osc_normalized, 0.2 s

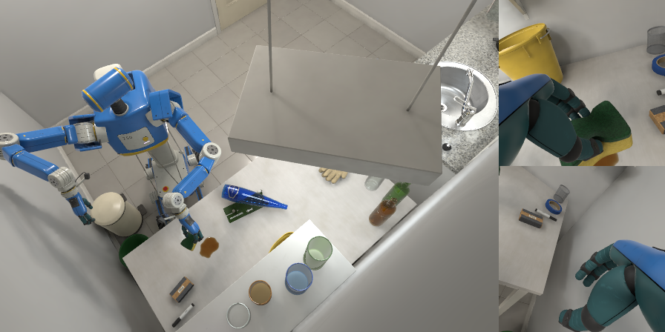R 510 -243 1105, 0 0 -100, 100 0 0, 48, tips 15 15 124, 21 78 126, 4 79 125. L 733 148 974, 25 -27 -93, -73 -68 0, 35, tips 15 -21 125, 21 -70 126, 4 -72 126. Base. Camera 1198 409 2451, -44 7 -89, 31 95 -8

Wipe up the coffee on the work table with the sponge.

[0.000, 0.000, 0.000, 0.000, 0.000, 0.000, -0.01, 0.000, 0.000, 0.000, 0.000, 0.000, 0.000, 0.000, 0.000, 0.000, 0.000, 0.000, 0.000, 0.000, 0.000, 0.000, 0.58, 0.000, 0.000, 0.000, 0.000, 0.000, 0.000, 0.000, 0.000, 0.000, 0.000, 0.000, 0.000]
